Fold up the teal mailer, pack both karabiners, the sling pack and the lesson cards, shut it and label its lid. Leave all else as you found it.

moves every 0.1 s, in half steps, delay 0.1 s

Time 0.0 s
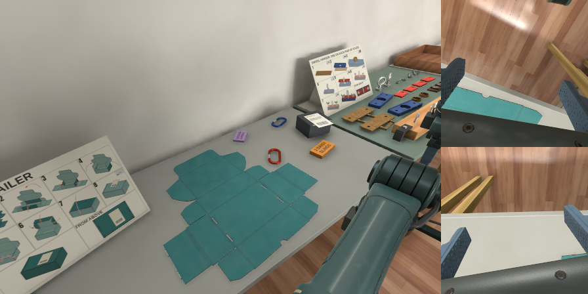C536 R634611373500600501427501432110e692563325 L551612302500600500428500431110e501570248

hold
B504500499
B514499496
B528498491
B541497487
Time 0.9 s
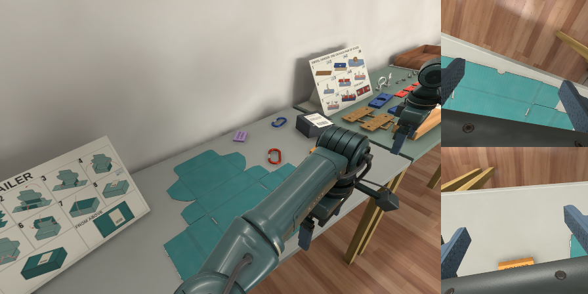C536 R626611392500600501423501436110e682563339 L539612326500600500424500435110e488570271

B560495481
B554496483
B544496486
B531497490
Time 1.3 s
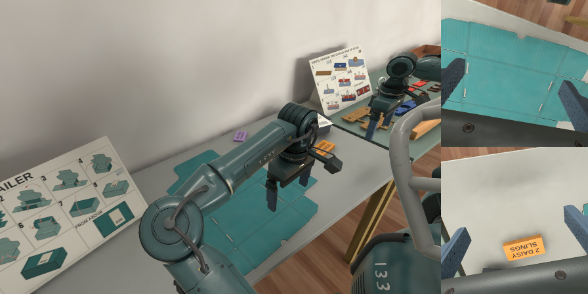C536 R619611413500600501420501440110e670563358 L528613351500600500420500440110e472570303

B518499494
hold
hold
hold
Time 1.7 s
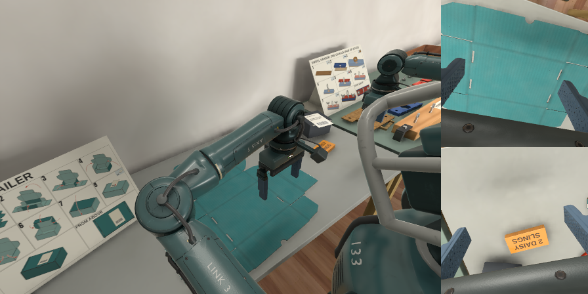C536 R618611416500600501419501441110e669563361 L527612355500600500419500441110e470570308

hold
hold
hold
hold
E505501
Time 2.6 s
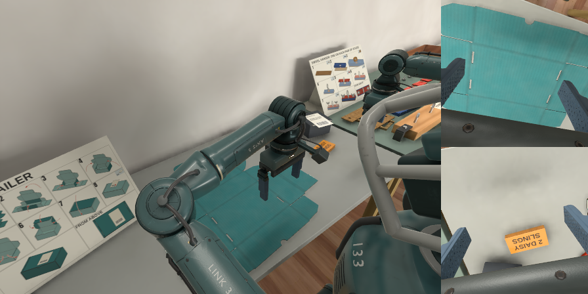C536 R618611416500600501419501441110e669563361 L527612355500600500420500441110e470570308

E553507
hold
hold
hold
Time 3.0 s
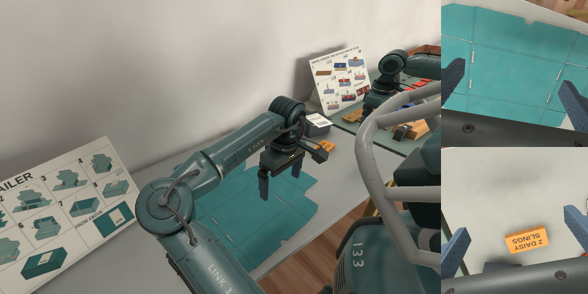C536 R618611416500600501419501441110e669563361 L527612355500600500420500441110e470570308

hold
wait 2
R471534505508500519460 L462514516503500503460
R441570509517500539460 L424526531508500506460
R427586511521500548460e543580494 L405534539509500508460
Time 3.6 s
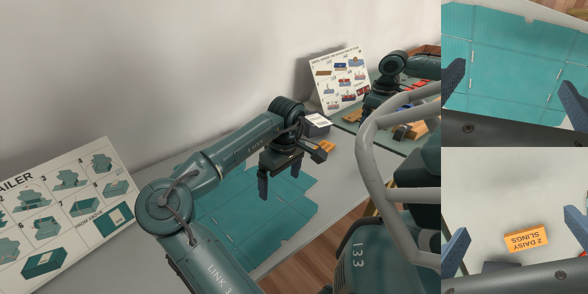C536 R616613416495600503419498441106e670565361 L524613356500600501419500441104e469571307

R427576511522500546460e531554487 L406532537509500508460
R424568511520500542460e517536495 L406530535509500508460
R423560515517500537460 L407530536508500509460
R430538520511500519460 L421528531507500508460
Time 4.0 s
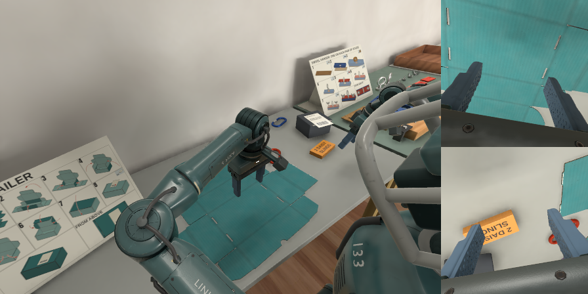C536 R600631419463591518423480440070e677579360 L503620364494600508419500441068e461577302

R436520523507500503460 L432524527506500505460
R440512524504502495460 L439520525506500505460
R444510525504504495460e450662572 L442520525506500505460
R447508524503504497465e431642563 L443518523506500505467
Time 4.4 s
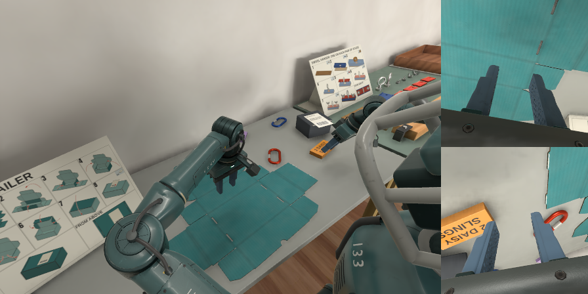C536 R586636423457587523424479438034e673596371 L488626370490599512419499441032e458581299

R444504522504502495500 L445518520506500505500
R432508525503502493500 L436522526506502505500
R418510532503502493500 L420526533508502506500
R406510535503500493500 L409530537509500508500
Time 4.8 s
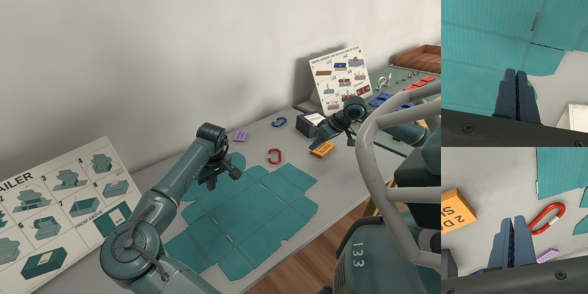C536 R574638428461588526422483440000e657620384 L475630375486598517419499441000e456584297

R403510535505500491500 L407532536509500508500
R406512534505502491500 L409530537508500509500
R406512534506502492500 L409530537510500510500
R406512534505502494500 L407530539511500509500
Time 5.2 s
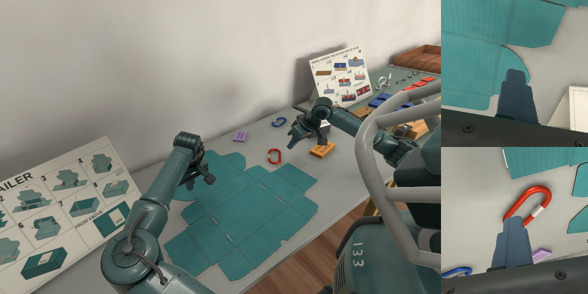C536 R554640436467590528421489440000e633627394 L456637382481596522419498441000e454588297

R406512534503502493500 L407532536509500508500
R407512536503502493500 L414532534509500508500
R407512536506502492500 L424536531509500508500
R407514536506502492500 L447544524
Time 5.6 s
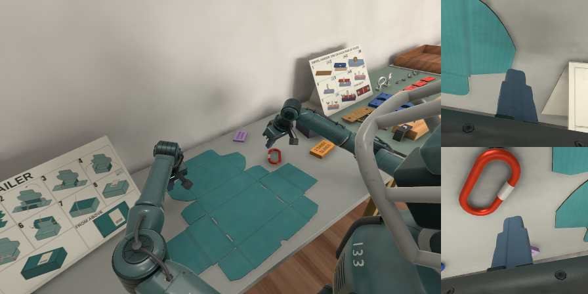C536 R531643445473591531419497441000e604624397 L434644391475592529419497441000e456595301

R409514537505502494500 L474548513503500503500
R425524530504502495500 L493538505
R448538520503500497500
R472542513 L502502501
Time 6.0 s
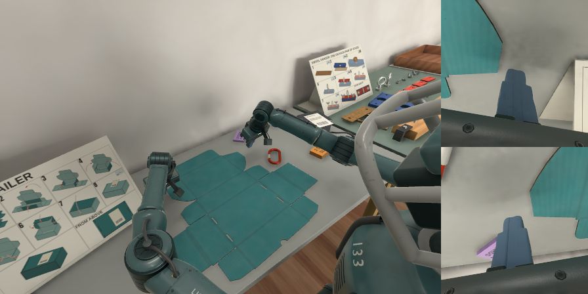C536 R513647451479591535418503442000e585618394 L428653393473591531419496441000e457599303

R489536507
R499524502
hold
hold
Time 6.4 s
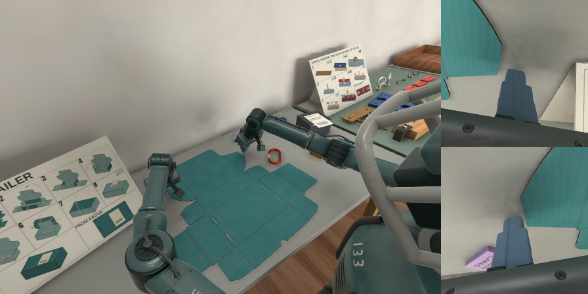C536 R511653452479591535419503442000e584620393 L428653393473591531419496441000e457599303

hold
R500504500 L500502500
R500508500 L500508500
R500512500 L500512500
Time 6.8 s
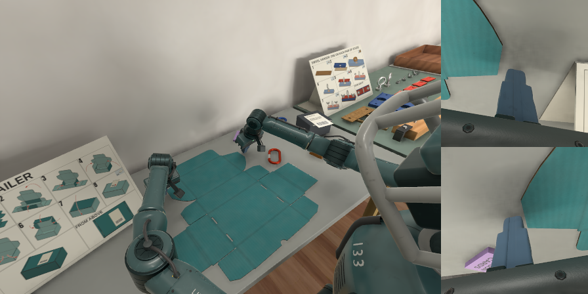C536 R511654452479591535419503442000e584620393 L429654393473591531419497441000e457600303

R500512500 L500512500
R500512500 L500512500
R500512500 L500512500
R500512500 L500512500
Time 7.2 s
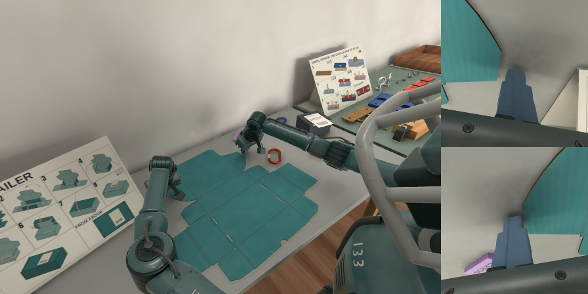C536 R511656452479591535419503442000e584621393 L429656393473591531419497441000e458601303

R500500500 L500500500
hold
hold
hold
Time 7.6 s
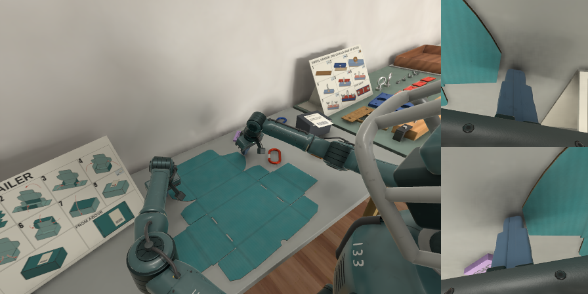C536 R511656452479591535419503442000e584621393 L429656393473591531419497441000e458601303

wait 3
L500504500
R501500498 L500508500
L500512500
R500500500 L500512500
R500500500 L500500500
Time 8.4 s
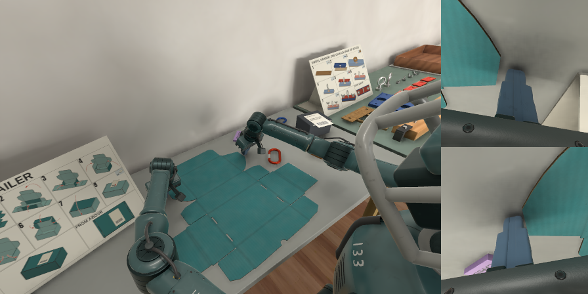C536 R511656452479591535419503442000e584622393 L429657393473591531419497441000e458602303

hold
hold
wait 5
R498498499 L503498500
R495498496 L506498502
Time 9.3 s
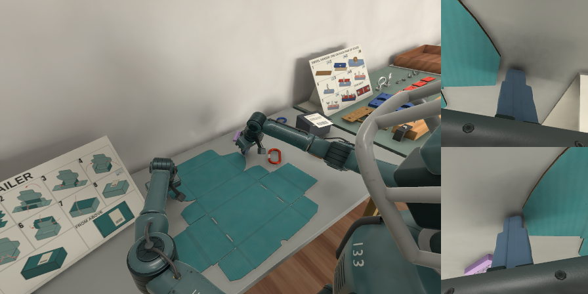C536 R511656452479591535419503442000e584622393 L429657393473591531419497441000e458601303

R491498492 L506500505
R491500492 L509500508
R491500492 L511500506
R491500492 L511500506
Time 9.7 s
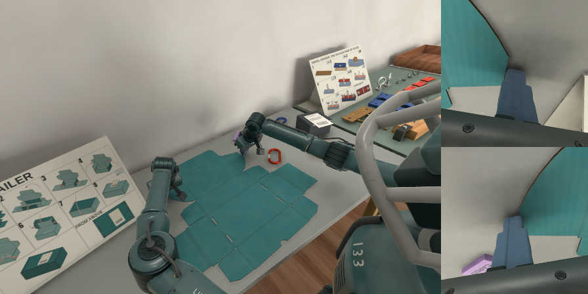C536 R510656451479591535419503442000e584622393 L430657394473591531419497441000e458601304

R500500500 L500500500
hold
hold
hold
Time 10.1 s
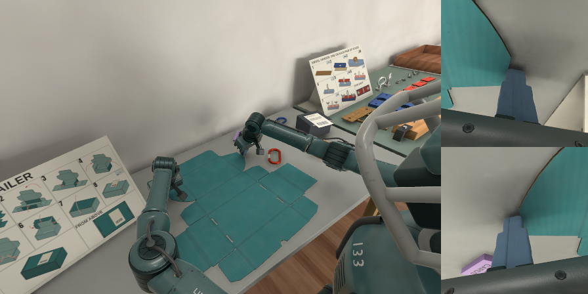C536 R510656451479591535419503442000e583622392 L430657394473591531419496441000e458601304

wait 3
R500502500500502500500 L502500501500502500500
R497502500 L503500503
R494502498 L506500505
R489500494 L509500508501500498500
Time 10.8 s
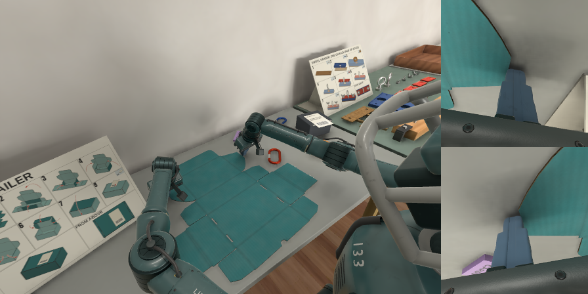C536 R510656451480591535418504443000e583621392 L430657394473591531419496441000e458601304

R500500500 L500500500500500500500
hold
hold
L500500500501500498500
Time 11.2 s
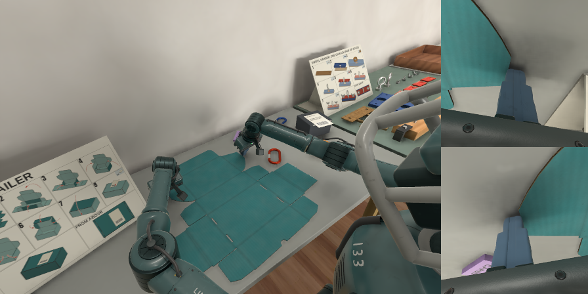C536 R510656451479591535418504443000e583622392 L430657394473591531419496441000e458601304

hold
hold
R497498500 L503498503
R496496499500498500500 L505496504
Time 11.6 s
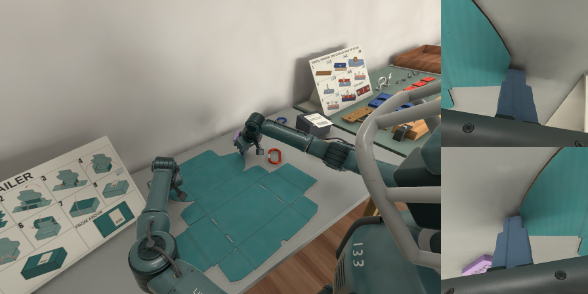C536 R510656451479591535418503443000e583622392 L430657394474591531419497441000e458601304

R494490498 L505490504
R494486495 L506484502
R494482495 L507480503
R494480495 L508480506
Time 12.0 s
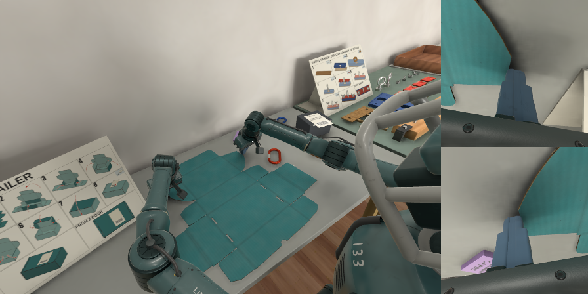C536 R509654451479591535418504442000e583620392 L430654394473591531419496441000e458600304

R492482494 L509480508
R492486494 L512476507503502497500
R494496495 L517474511504502495500
R495506496 L520470513506502492500
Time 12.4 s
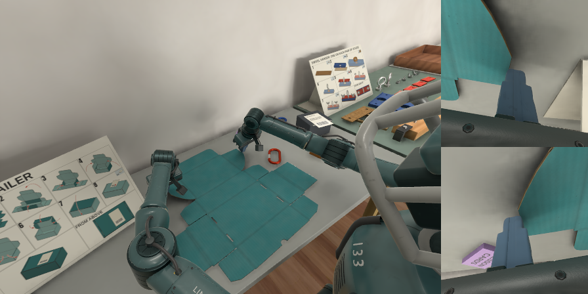C536 R509651451480591535418504442000e582619393 L431650395474591531419497441000e458598304

R497514497 L523470516507504488500
R498518499 L525472517508504486500
R497520497 L528478520510504488500
R497520497 L531482522511504486500
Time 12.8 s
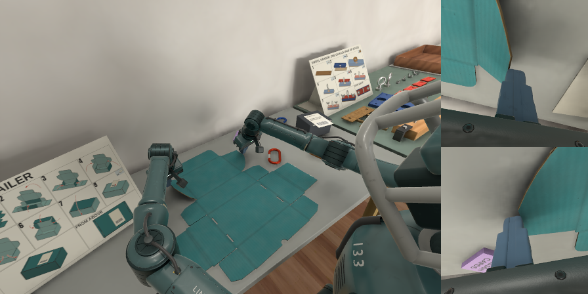C536 R510654451480591536418504442000e583621392 L435644398481591537418507443000e459596304

L535492523510506485500
R495506496 L538504526508504486500
R495502496 L541516528506504489500
L543526529503502493500
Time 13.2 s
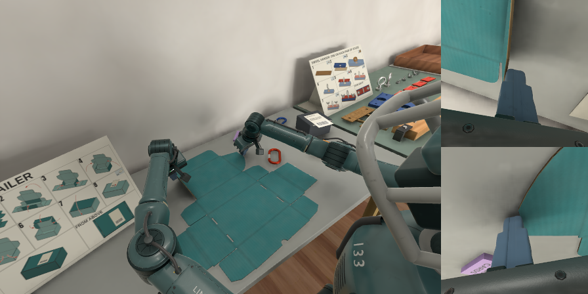C536 R510656451479591535419504442000e583622392 L442643403490590543418517446000e460598306

L541522528504502495500
L540524527503502497500
L535530523
L529534521
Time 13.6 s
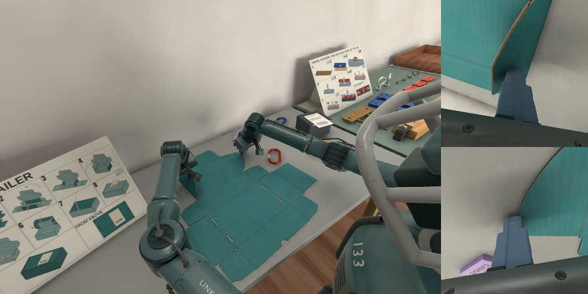C536 R509656451479591535419504442000e583622392 L450647408493589545418520447000e462600309

L522536515
L514534511
L509528508
L505522504
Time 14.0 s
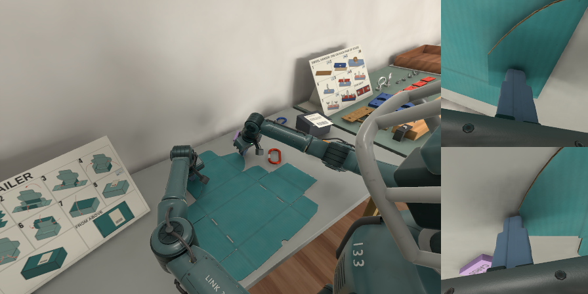C536 R509656451479591535419504442000e583622392 L454655411493589545418520447000e466603312

L503512503501500498500
hold
hold
R498494499 L502510501
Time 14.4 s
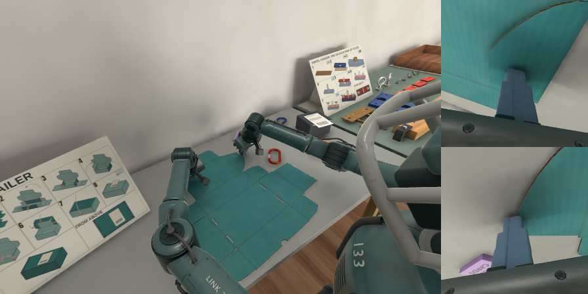C536 R509656451479591535419504442000e583622392 L454655411493589545418521447000e466604312

R498486499
R497480497
R494480498
R494480498
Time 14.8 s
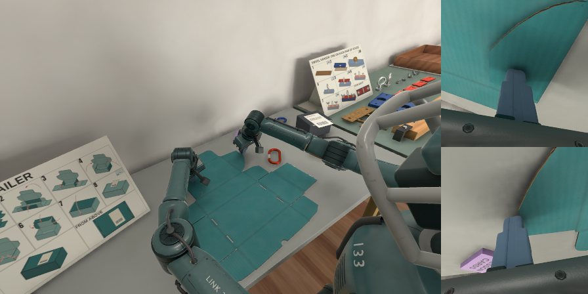C536 R509652451479591535419504442000e582620392 L454655411493589545418521447000e466604312

R493478497
R489474494497500503500
R485472490495498506500
R482474488492498509500 L503512503
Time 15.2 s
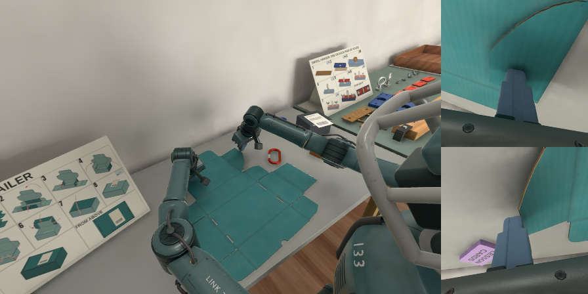C536 R507647449477591534419501442000e581617392 L454655411493589545418521447000e466604312

R478476485491498511500
R474478484492496514500
R471484482490496515500
R466492478489496514500
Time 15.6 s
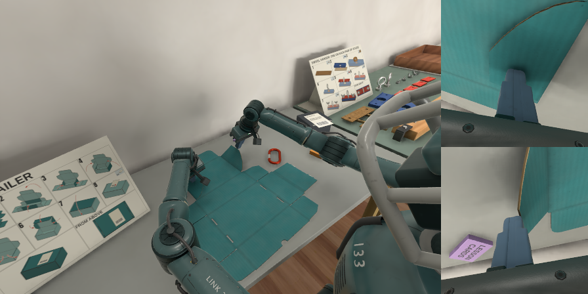C536 R503642446468591528420490440000e580616392 L454655411493589545418520447000e466604312

R463504476490496512500
R460516473492496509500
R457528473
R459524475497500503500
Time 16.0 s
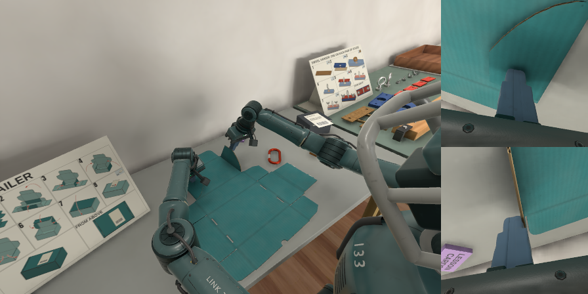C536 R495643441462590522423482439000e576617390 L454655411493589545418521447000e466604312

R462526474496500505500
R466534475
R471538479
R478540485
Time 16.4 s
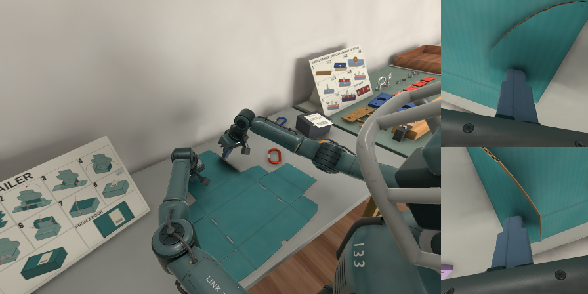C536 R488648435460589521423479440000e572620387 L454655411493589545418521447000e466604312

R486536492
R493530497
R494526498
R497518500
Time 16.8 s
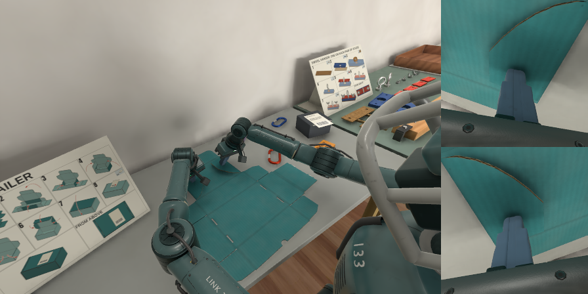C536 R485654434460589521423480440000e571622386 L454655411493589545418521447000e466604312

R499512502
hold
R499510502 L503510503
R502502504 L500500500
R503490505 L497490497
R512474510 L491474492
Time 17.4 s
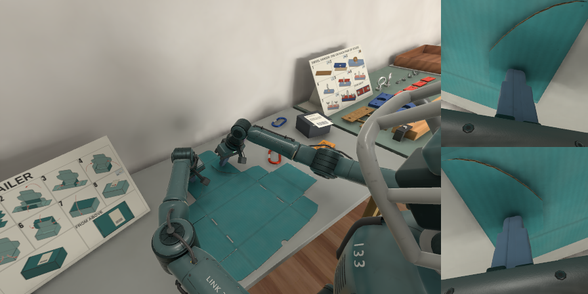C536 R485654434460589521423480439000e571622386 L454655411493589545418521447000e466604312

R519464515 L482464488
R525462520501500498500e517478517 L472462480499500502500
R534464525503500497500 L466464475497500503500
R547468528505502494500 L459468465495498506500
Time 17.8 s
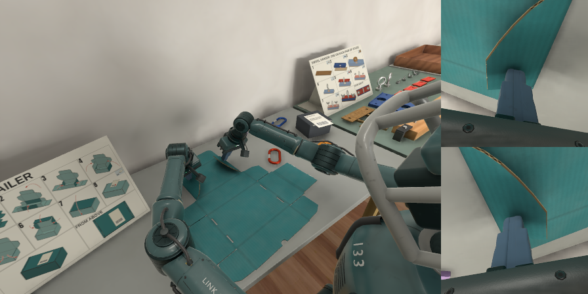C536 R490647437461590521423481440000e574618389 L450648408493589545418520447000e462600309

R556476522506502489500 L461476453491496508500
R571488501503502484500 L473490432484498507500
R586500476496502479500 L492500411479498504500
R595510461493502477500 L505508398476498501500
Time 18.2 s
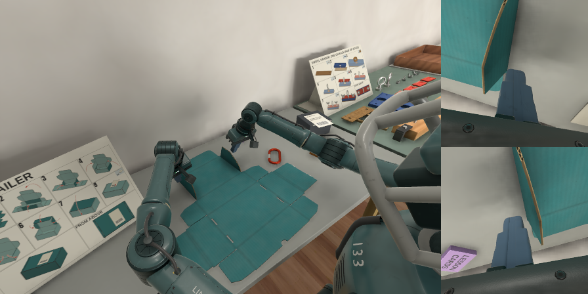C536 R504643439469592524421489440000e584620393 L443644396488592537418511444000e455596300

R598510455492502475500 L511510394474498500500
R597512452490500477500e561518513 L514512393476498498500
R590514455490500477500e567502515 L512514399476500498500
R570528464494502482500e562492516 L510526421480500499500
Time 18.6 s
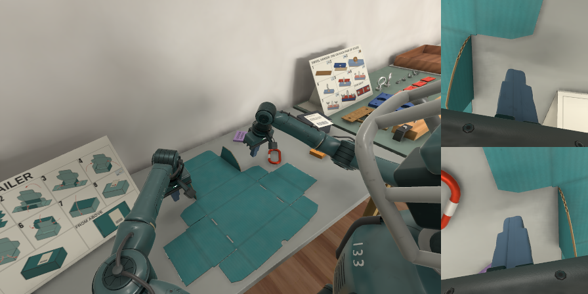C536 R524645430485597519419499441000e597623396 L445646374487597520419501442000e448594287

R544542477494502488500e548500508 L507540449487498500500
R520544488 L503546474
R507538495 L501540493
R501522498 L500522500
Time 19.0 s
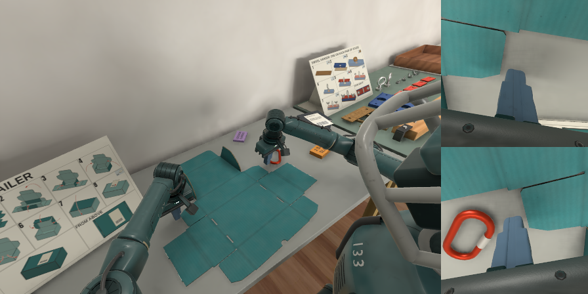C536 R532652426492598516419503442000e604624397 L447652364487598513419497441000e447596283

L502508501
hold
hold
R496492499500498500500 L498490496
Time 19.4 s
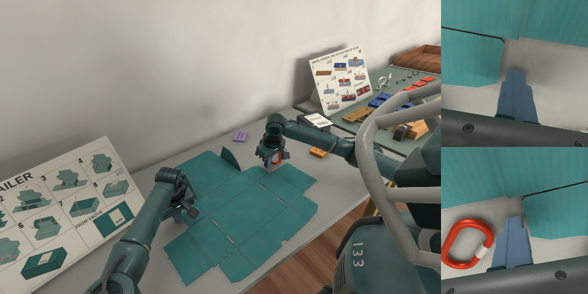C536 R532654425493598516419503442000e604625397 L447655364487598513419497441000e447598283

R494486498500496500500 L499484492500498500500
R494496498 L499494492
R496510499 L501512493
R497512500 L500514497
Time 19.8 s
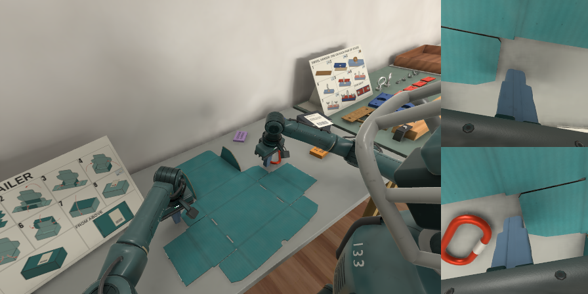C536 R531653425492598516420503441000e603624397 L447654363487598513420497441000e446597282

hold
L500500500
hold
R500502500
R500506500 L500504500
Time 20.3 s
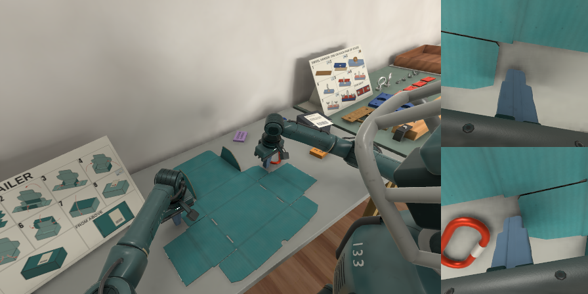C536 R531654425492598516420503441000e603625397 L447655362487598512420497441000e446598282

R500510500 L500510500
R500512500 L500512500
R500512500 L500512500
R500510500 L500512500
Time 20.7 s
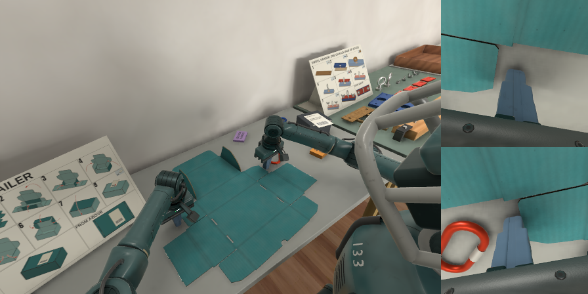C536 R531657425492598516420503441000e603626396 L447657362487598513420497441000e446599282

R500510500 L500512500
R500500500 L500500500
hold
hold
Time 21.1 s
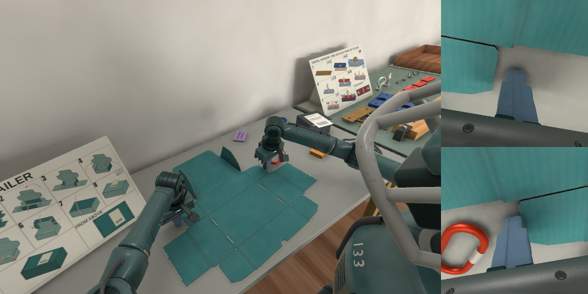C536 R531657425492598516420503441000e603626396 L447658362487598512420497441000e446599282

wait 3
L500502500
L500506500
L500508500
L500500500
hold
hold
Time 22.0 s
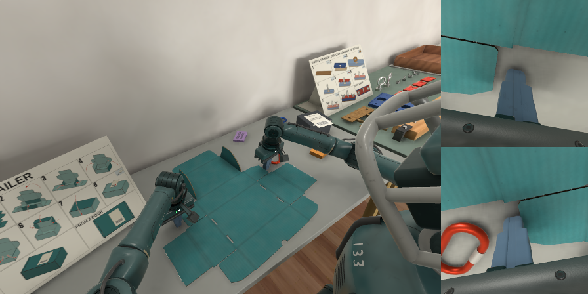C536 R531657425492598516420503441000e603626396 L447658362487598512420497441000e446599282

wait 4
L502500501498498499500
R497498497 L503500503
R494498495 L506498505
R491500492 L508498506
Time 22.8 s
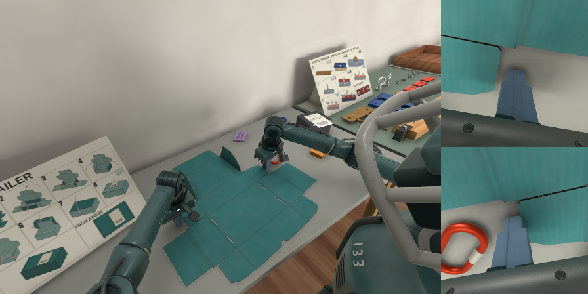C536 R531657425492598516420503441000e603626396 L447658363487599512420497440000e446599282

R491500492 L508500506
R492500494 L508500506
R500500500 L500500500
hold
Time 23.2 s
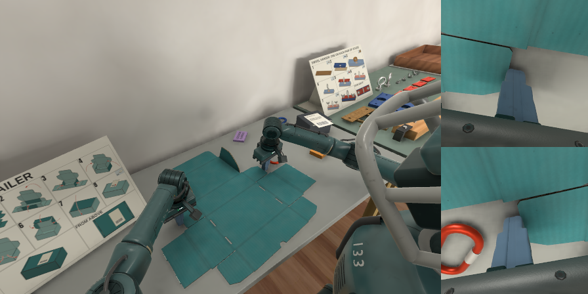C536 R530657424493598516420504441000e602626396 L448658363487598511420496440000e447599283

hold
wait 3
R498498499 L502500501
R495496496 L503498503502500501500
R495490496 L505492504
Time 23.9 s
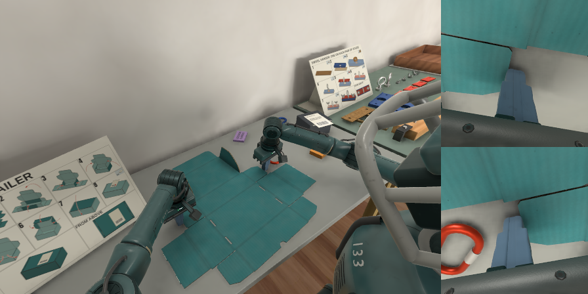C536 R530657424493598516420504441000e602626396 L448658363487599512420497440000e447599283

R495486496 L506486505
R494482495 L506480505
R492480494499500502500 L508478506
R492482494 L508478506
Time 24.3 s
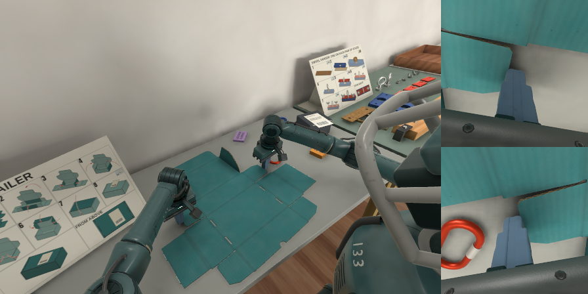C536 R529654424493598516419504441000e601625396 L448655364486598512420496440000e447597283

R494486495 L509478508
R495496496 L515474510504500495500
R497508497 L518472512506502492500
R498518499 L522472515508502491500
